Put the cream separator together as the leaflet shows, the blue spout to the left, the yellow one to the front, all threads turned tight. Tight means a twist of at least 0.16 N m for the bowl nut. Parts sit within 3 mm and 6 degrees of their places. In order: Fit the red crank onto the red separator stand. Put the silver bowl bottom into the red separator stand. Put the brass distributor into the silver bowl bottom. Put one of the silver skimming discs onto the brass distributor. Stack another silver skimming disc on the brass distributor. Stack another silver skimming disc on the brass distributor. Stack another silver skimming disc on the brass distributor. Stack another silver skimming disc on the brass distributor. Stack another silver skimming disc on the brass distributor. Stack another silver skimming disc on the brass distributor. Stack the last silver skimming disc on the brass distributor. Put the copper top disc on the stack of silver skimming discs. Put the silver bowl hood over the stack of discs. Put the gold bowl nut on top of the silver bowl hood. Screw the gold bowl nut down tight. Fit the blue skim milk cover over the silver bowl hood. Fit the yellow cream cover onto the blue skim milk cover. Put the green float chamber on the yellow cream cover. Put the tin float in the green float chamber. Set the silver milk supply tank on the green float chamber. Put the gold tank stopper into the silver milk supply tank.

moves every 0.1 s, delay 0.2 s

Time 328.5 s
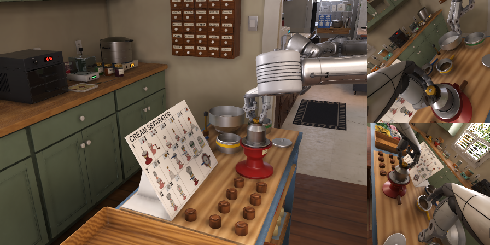C521 R594605602500600500404500474083t510501634i526600635m507601636r489543571e685566662 L565612546500600498558498419020t515468634i526431635m506433635r489456562e554547438

L503500499502538498500t500484495i499510497m500503499r500498499e502457523
L502500499501534499500t500484495
L501499499500534500500t500485495e497485530
L502499499499536500500t500485495e491524521
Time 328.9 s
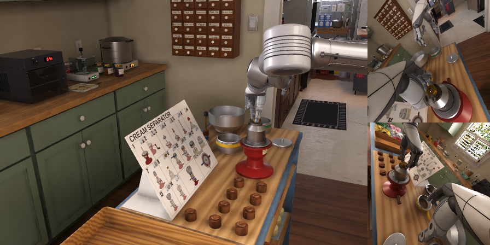C521 R593606602500600500404500474083t510501634i526600635m507601636r489543571e686565662 L564613546499600499492499400019t516468634i526430635m507435634r489454560e557531436

L503500498499539499500t500485496m500501500e488546520
L504500497499543498500t500485496i498513496m500501500
L503500497498551498500t499487497i498513497m500500501
L503501497498558499500t499488496m500502499
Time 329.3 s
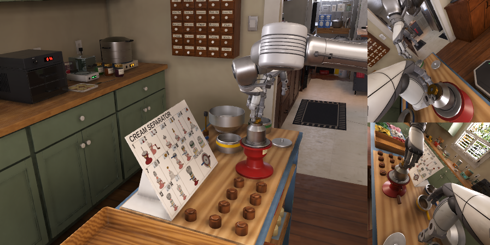C521 R594606602500600500404500474083t510501634i526600635m507601636r489543571e685566662 L563612547498600500445499417017t516467633i526429636m506437633r489453560e555536441

L503501497498562499500t499487496i499515496m500503499e498516567
L502501496499553499500t499486496
L500501496499531500500t499485496
Lt499485496i498515496m501503499
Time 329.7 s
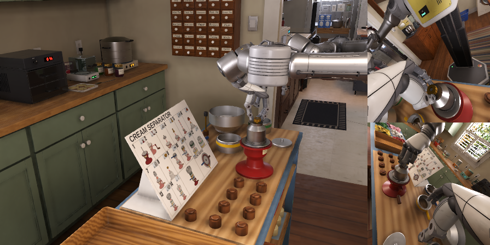C521 R594606603500600500404500474083t510501634i526600635m507601636r489543571e686565662 L564612547500600501402500481019t516467634i525429636m506435634r489453560e552546458

L499501495t499485496i498514496
Lt499484496
L500501498500500500500t499484495i498513496
Lt499484495
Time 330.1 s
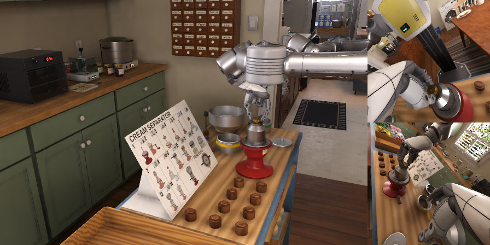C521 R594605602500600500404500474083t510501634i526600635m507601636r489543571e685565662 L565612547500600501400500508018t516467634i526430636m506436635r489453560e552548465

Lt499484495
Lt499484495
L501500498500500500500t499484495
Lt499484495
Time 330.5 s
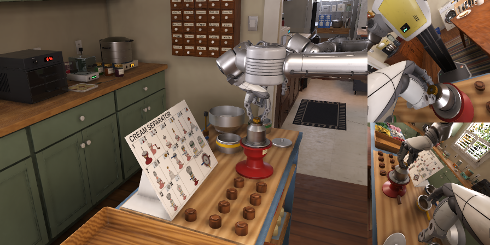C521 R594605602500600500404500474083t510501634i526600635m507601636r489543571e685565662 L565612547501600501400501509018t516467634i526430636m507436635r489453560e552548466

Lt499484495
Lt499484495m500503499
L501500498t498484495
Lt498484495
Lt498484495
Lt498484495
Lt498485496i498512496m500502499
Lt499493498i499505498m500501499
Lt500501500i500499500m500499500
hold
Li500499500m500499500
Lt500500499i500499500m500499500
Lt500501500i500498500m500498500
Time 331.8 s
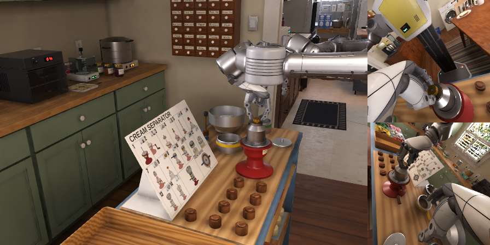C521 R594605602500600500404500474083t510501634i526600635m507601636r489543571e685565662 L565612547501600501400501508021t515469634i527429636m507435635r489453560e552548466

Lt499505500i500495500m500493500r500501502
Lt499505500i499497500m500492500r500502505
Lt500503500r500501506
Lt500499500i499501500r500501506
Lt500499500r500501505
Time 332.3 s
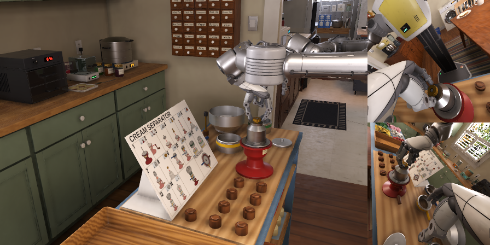C521 R594605602500600500404500474083t510501634i526600635m507601636r489543571e685565662 L565612547501600501400501508032t515474634i526425636m507427635r489455563e552548466

L501501498500499500500t500499500r500502504
L499501496499482501500r500501503
L497502492498458502500r500501502e499492472
L497502490499443502500e501486455
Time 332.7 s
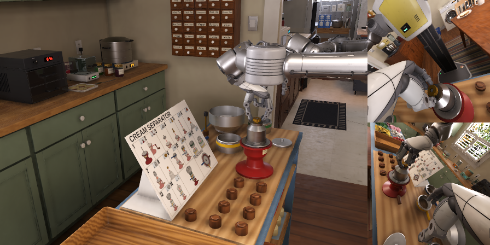C521 R594605602500600500404500474083t510501634i526600635m507601636r489543571e685565662 L565612547501600501400501506031t515473634i525426636m507426635r489456570e552548466

L498501492501438501500e503483456
L500500496502444500500i500501499e505480466
L500500499502452500500i500502499m500501500e506472478
L499501499502457501500m500502500
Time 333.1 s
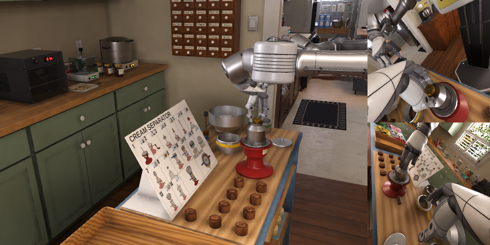C521 R594605602500600500404500474083t510501634i526600635m507601636r489543571e685565662 L564612545499600497426497433032t515473634i526424636m507424635r489457571e553543447

L499500499502459501500e505477493
L502500497502462501500i499502499
L503501497502463501500
L502501497502459501500i500502500
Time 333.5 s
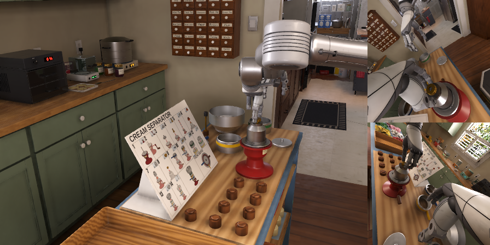C521 R594605602500600500404500474083t510501634i526600635m507601636r489543571e686565662 L564612545499600497478497402031t515473634i526425635m507426635r489457571e556532437

L501501498502451501500i500502500
L501501499502444501500e491534528
L501501500502440502500
L501500501501438502500i499503500
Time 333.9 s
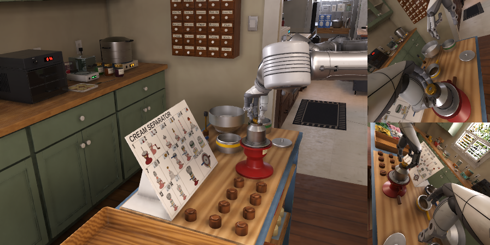C521 R594605602500600500404500474083t510501634i526600635m507601636r489543571e685565662 L564612545500600498541498409031t515473634i526425635m507426635r489457571e556542433

L501500500500438502500i500502500e492516576
L501500500499448502500i500499500
L501500499499470502500
hold
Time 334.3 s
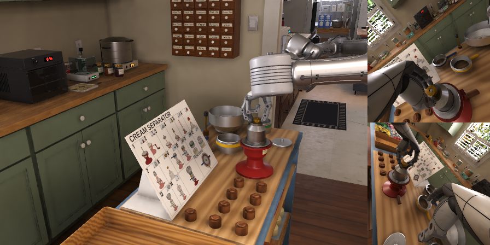C521 R594605602500600500404500474083t510501634i526600635m507601636r489543571e685565662 L564612545501600500596499472029t515473634i525428635m507426635r489457571e552552451

hold
hold
hold
Lt500499500m500501500
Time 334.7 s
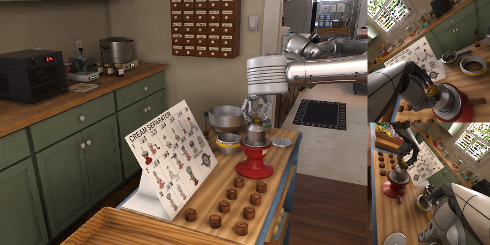C521 R594605602500600500404500474083t510501634i526600635m507601636r489543571e685565662 L565612545500600499599500489030t515473634i525426635m507426635r489457571e552554459

Lt501496500i500503500m500504500
Lt501495500i500504500m500505500
Lm500505500
Lt500501500i500504500m500504500
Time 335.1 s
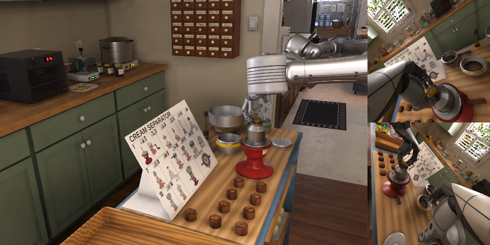C521 R594605602500600500404500474083t510501634i526600635m507601636r489543571e685565662 L565612545500600499599500488027t515471634i525428635m507429635r489457571e552553459

Lt500499500i500501500m501500500
Lt501493499i500501500m500502499r500500499
Lt501487497i499503499m500504498r500500497
Lt502483495i499505498m499506497
Lt501483495i499506498r500500497
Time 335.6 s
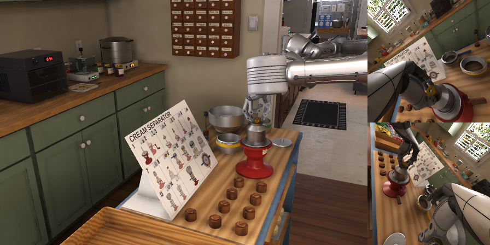C521 R594605602500600500404500474083t510501634i526600635m507601636r489543571e685565662 L565612545500600499599500488022t515470635i526430635m507432635r489457571e552553459

L499501499500501500500t501484495i499507498r500500497
L499501500500520500500t501484495r500500497e500495496
L500500502501543500500t501484495m500504499r500500497
L501500501502558499500t501484495r500499497e503488455
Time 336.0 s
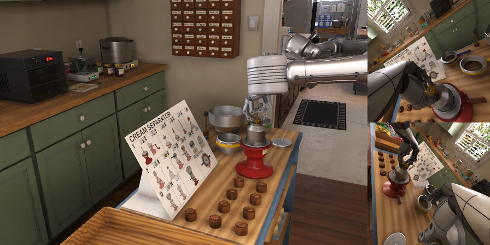C521 R594605602500600500404500474083t510501634i526600635m507601636r489543571e685565662 L565612545500600498599500485020t515468634i525430635m506434634r489457567e552554459

L500500499501562499500t501484495r500499497
L500500499501562499500t501484495m500507497r500499497e506477466
L500500499501560499500t500485496r500499498
L500500499502552499500t500485496r500499498
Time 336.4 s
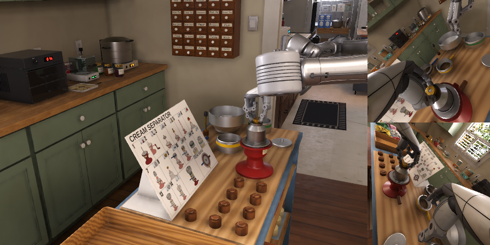C521 R594605602500600500404500474083t510501634i526600635m507601636r489543571e685565662 L565612546499600498558499418020t516468634i525431635m506433635r489456563e554548440

L502500500502542498500t500485496i499508498m501504499r500499499e501460516
L501500499501536499500t500484496r499498499
L499500499500534500500t500484495
L500500499500534500500t500485496e495500527
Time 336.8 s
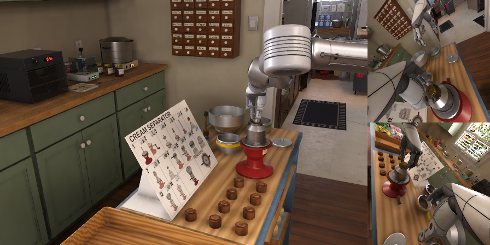C521 R594605602500600500404500474083t510501634i526600635m507601636r489543571e686565662 L564613546499600499492499400020t515468634i525430635m506434634r489455561e556534435

L502500499499536499500t500485496e490534519
L503500497499538498500t500484495i499511497m500503499e489544522
L503500496499545499500t499484496
L503500497498555500500t499485496i499512497
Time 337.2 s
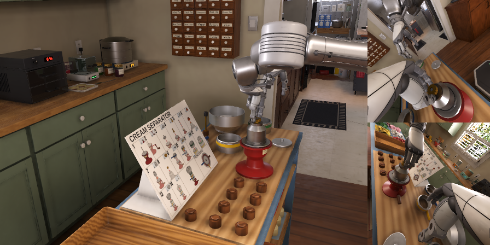C521 R594605602500600500404500474083t510501634i526600635m507601636r489543571e686565662 L564612547498600500445499416018t516467634i525429635m507436634r488453560e555533441

L503500497498561499500t499486496i499513496e495520565
L503501496498562499500t499487496i499514496
L502500495498545500500t499486495
L501501494498521500500t498486496m500501500
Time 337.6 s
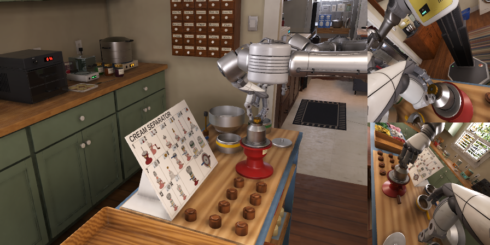C521 R594606603500600500404500474083t510501634i526600635m507601636r489543571e686565662 L564612547499600501402500479017t516466634i525428636m506437634r488453560e552545455

Lt499485495i499514496
L499501493t498485495
L501500497500500500500t498484495i498514496
Lt498484495
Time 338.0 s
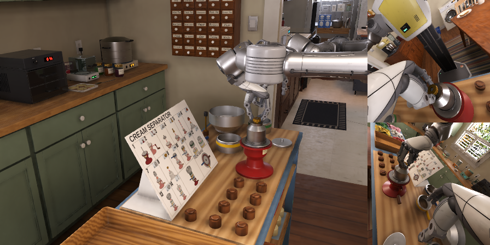C521 R594605602500600500404500474083t510501634i526600635m507601636r489543571e685565662 L565612548500600501400500508016t516466634i526429636m506439634r488453560e552547466

Lt498484495
Lt498484495
Lt498484495
L501500498500500500500t498484495
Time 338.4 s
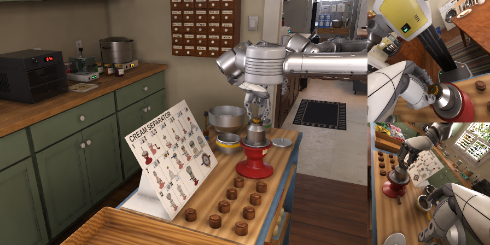C521 R594605602500600500404500474083t510501634i526600635m507601636r489543571e685565662 L565612548501600502400501508017t516467634i526430636m506437634r488453560e552547466

Lt498484495
Lt498483495
Lt498483495
L501500498500500500500t498483495
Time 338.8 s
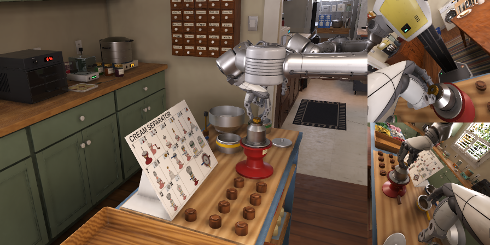C521 R594605602500600500404500474083t510501634i526600635m507601636r489543571e685565662 L565612548501600502400501508017t516467634i526430636m506437634r488453560e552548466

Lt497483495
Lt497483495
Lt497483495
Lt498488496i499509497
Lt499496499i500503499
Lt500501500i500499500m500499500
hold
Li499499500m500498500
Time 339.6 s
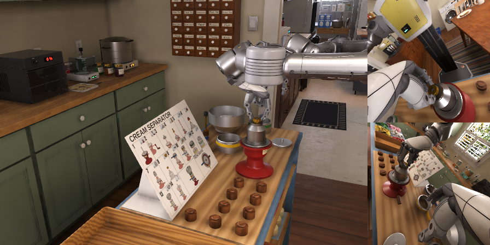C521 R594605602500600500404500474083t510501634i526600635m507601636r489543571e685565662 L565612548502600502400502508018t515468634i526430635m506438634r488453560e552548466

Lt500500499i500499500m500498500
Lt500503500i500497500m500496500
Lt499505500i500496500m500492501r500502503
Lt499504500m500492501r500501505
Lt500501500i500499500r500501506
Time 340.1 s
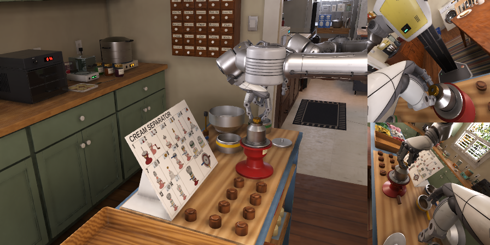C521 R594605602500600500404500474083t510501634i526600635m507601636r489543571e685565662 L565612548502600502400501508023t515470634i526428636m506435634r488453560e552548466

Li500501500m500497500r501501506
Lr501501505
L500501497499494501500r501502504
L498502493497473503500r500501503
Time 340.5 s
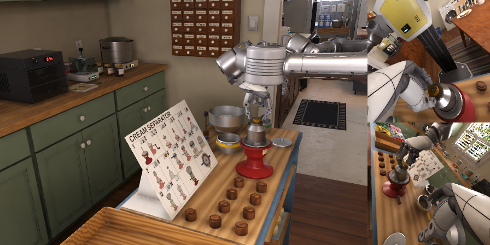C521 R594605602500600500404500474083t510501634i526600635m507601636r489543571e685565662 L565612548502600502400501508031t515473634i526425636m506427635r489455567e552548466

L496502488497452503500e500488463
L497501489500441501500e502483453
L499500493502440501500e505478457
L500500497502447501500e506477470
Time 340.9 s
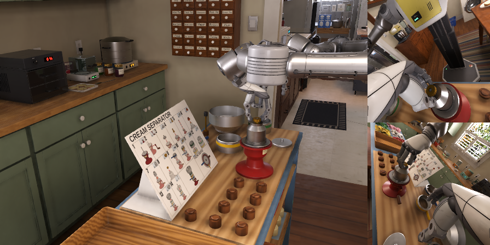C521 R594606602500600500404500474083t510501634i526600635m507601636r489543571e685566662 L564612546498600498404498473031t515473634i526426636m506426635r489456571e552545456

L500501499502454500500m501503500e507465487
L499501500502459501500m501504500e509450501
L500500498502463501500i499502500
L502500496502466500500m500501500
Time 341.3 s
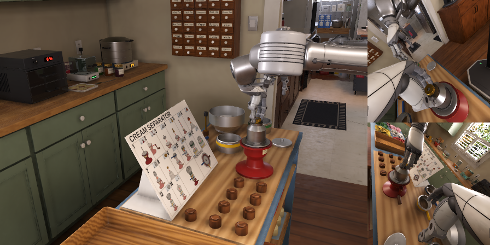C521 R594605602500600500404500474083t510501634i526600635m507601636r489543571e686565662 L564612545499600497450497413032t515473634i526425636m507424635r489456571e555534440

L502501496502467500500
L501502496502462501500i500502499
L500501498501452502500
L500501499501444502500i499503499e489536527
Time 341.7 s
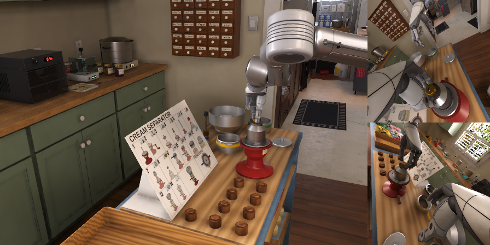C521 R594605602500600500404500474083t510501634i526600635m507601636r489543571e685566662 L565612545500600497498497400031t515473634i526425636m507425636r489456571e557529436

L500501500502439502500m499501499
L500500500502438502500i499504499e489516563
L501500499501438502500
L501500499499448503500m500499500
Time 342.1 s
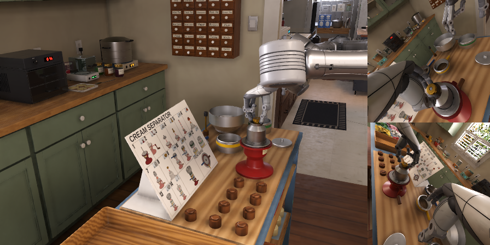C521 R594605602500600500404500474083t510501634i526600635m507601636r489543571e685565662 L564612544501600498568498426031t515473634i525425635m507426635r489456571e554544439

L501500499498471503500i500499500
L501500499499490502500i501498501
hold
L500501497
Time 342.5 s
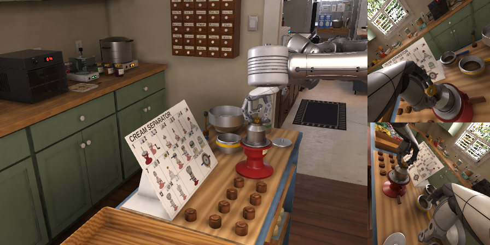C521 R594606602500600500404500474083t510501634i526600635m507601636r489543571e685565662 L564612545499600499599500487030t515473634i525428635m506426635r489456571e552548459

hold
Lt500499500i500501500
Lt501496500i500505500m500504500
Lt501495500i500505500
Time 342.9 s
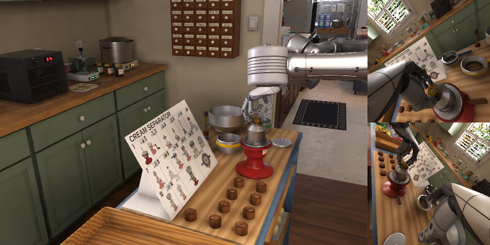C521 R594605602500600500404500474083t510501634i526600635m507601636r489543571e685565662 L564612545499600499599501488031t515473634i526426636m506426635r489456571e552548460

Li500506500m500504500
Lt500501500m500504500
Lt500498499i499502499m501500500
Lt501491498i499505498m500502499r500500498
